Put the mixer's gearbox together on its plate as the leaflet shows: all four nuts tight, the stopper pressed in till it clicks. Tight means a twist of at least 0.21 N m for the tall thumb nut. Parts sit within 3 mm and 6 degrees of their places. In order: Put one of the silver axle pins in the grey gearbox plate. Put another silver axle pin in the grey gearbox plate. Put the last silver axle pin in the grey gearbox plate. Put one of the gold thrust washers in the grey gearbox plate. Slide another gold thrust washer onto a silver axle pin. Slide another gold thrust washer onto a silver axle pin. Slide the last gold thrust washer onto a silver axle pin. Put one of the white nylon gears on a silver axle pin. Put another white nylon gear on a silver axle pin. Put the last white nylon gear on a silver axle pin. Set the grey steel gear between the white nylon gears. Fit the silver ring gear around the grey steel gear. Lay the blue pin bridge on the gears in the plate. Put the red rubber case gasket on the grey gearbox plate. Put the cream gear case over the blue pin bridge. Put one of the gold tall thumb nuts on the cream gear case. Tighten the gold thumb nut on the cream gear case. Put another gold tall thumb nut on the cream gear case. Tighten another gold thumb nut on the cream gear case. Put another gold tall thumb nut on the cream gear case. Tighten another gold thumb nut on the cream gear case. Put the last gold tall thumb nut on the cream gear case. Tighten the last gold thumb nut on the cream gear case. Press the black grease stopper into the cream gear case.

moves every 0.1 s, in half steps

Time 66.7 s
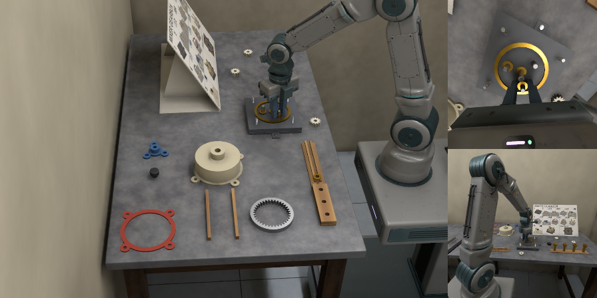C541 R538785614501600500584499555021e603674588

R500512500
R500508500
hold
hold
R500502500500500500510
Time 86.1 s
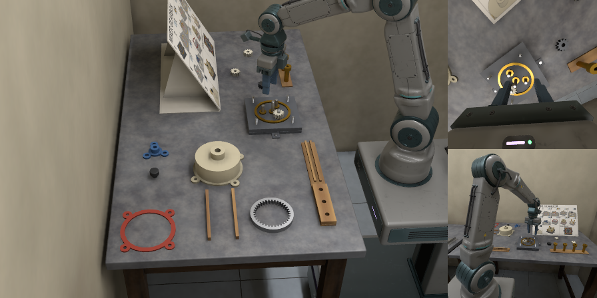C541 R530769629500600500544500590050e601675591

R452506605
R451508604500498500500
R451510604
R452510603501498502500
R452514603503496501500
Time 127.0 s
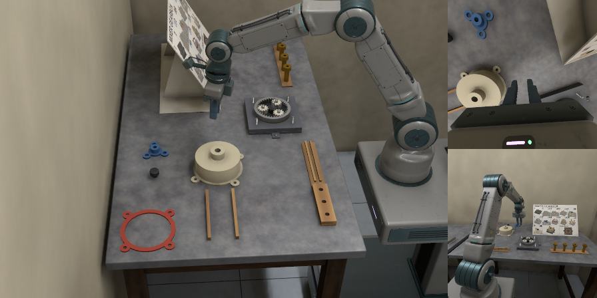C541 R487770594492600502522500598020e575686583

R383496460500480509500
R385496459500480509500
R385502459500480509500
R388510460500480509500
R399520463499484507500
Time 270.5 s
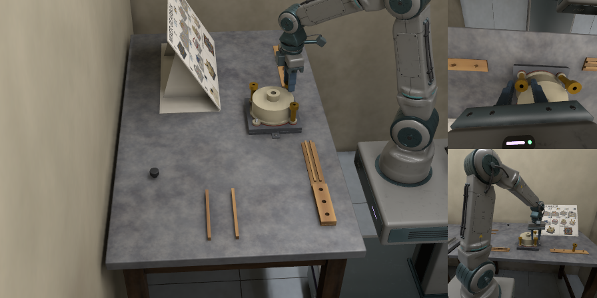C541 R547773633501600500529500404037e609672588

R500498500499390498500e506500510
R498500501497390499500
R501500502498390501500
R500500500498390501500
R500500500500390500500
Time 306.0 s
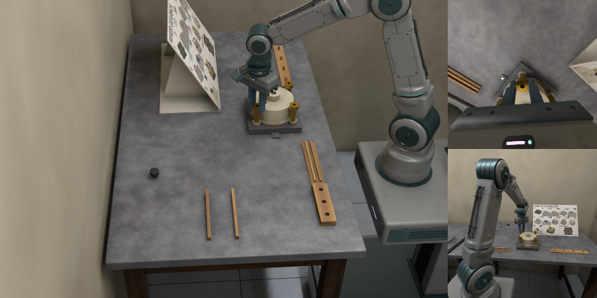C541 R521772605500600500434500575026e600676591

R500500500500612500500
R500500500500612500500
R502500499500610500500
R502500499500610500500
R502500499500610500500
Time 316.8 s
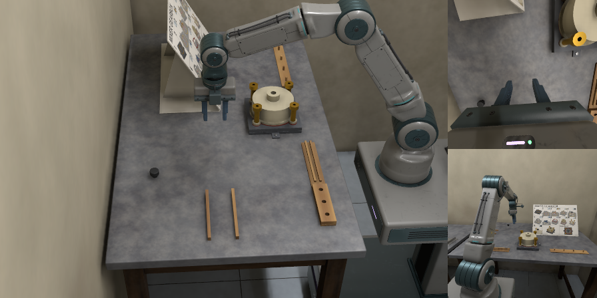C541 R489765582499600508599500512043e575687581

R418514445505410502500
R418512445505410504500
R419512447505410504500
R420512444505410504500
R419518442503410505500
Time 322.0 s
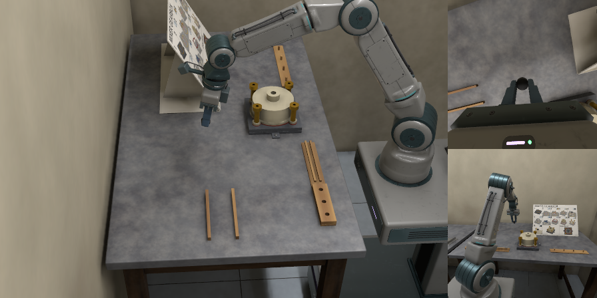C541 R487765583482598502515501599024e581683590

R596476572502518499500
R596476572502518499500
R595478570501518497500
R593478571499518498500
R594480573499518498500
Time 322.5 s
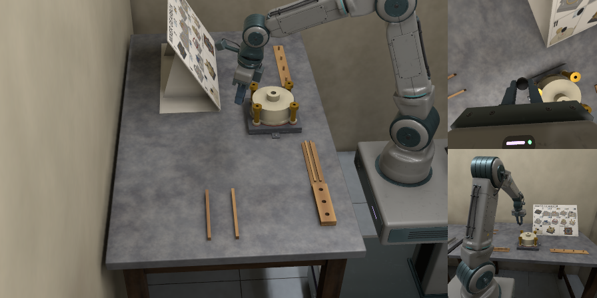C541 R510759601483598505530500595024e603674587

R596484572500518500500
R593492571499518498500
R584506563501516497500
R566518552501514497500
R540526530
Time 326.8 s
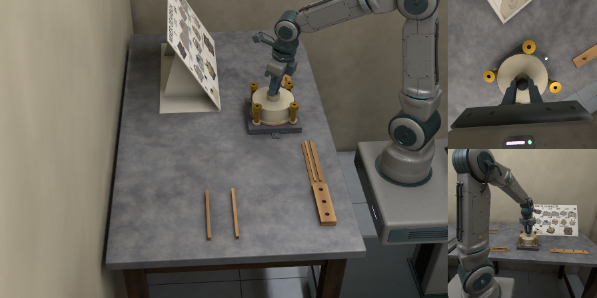C541 R534767619487599507545500589024e615671584

R500500500500500500522
hold
hold
hold
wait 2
R499470498
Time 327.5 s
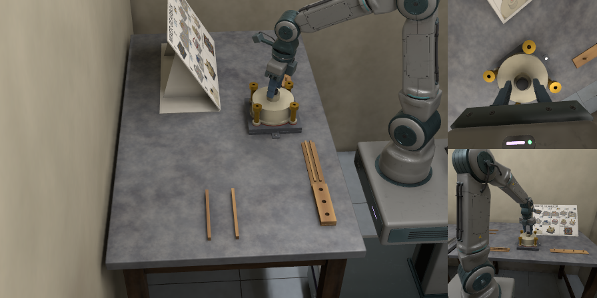C541 R534767619487599507545500589046e615671584

R499440498499500498500
R502408496495500491500
R505396497490500483500
R503406498489498481500
R504430500493500483500
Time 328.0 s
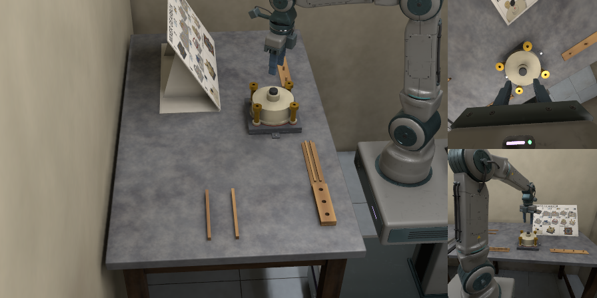C541 R535745618497600501544500590046e617671583

R504464500496500489500
hold
R500500500
hold
hold
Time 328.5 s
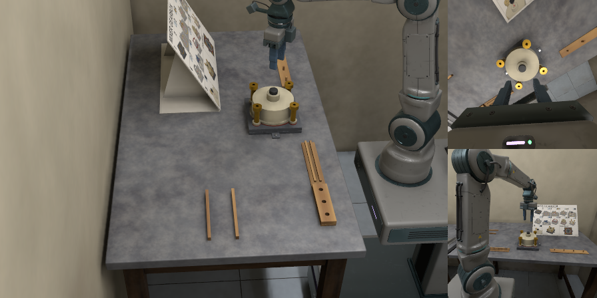C541 R535742618500600500545500589046e615671584

hold
hold
hold
hold
hold
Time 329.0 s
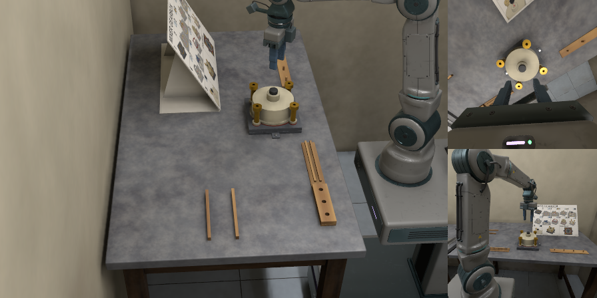C541 R535742618500600500545500589046e615671584

done
